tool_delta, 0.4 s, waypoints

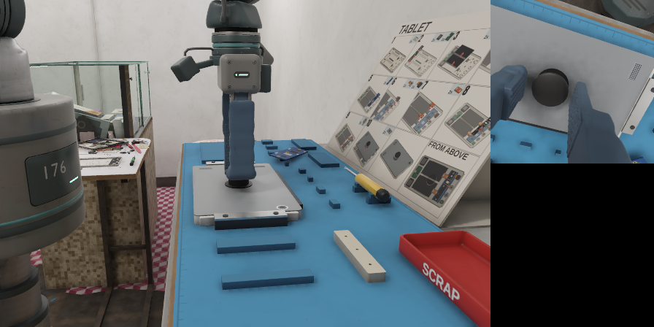R -13 147 550, -1 100 0, -14 0 99, 48. Base. Camera 203, 0 26 97, 100 0 0

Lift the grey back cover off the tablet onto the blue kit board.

R500498513500500500500 B500500500
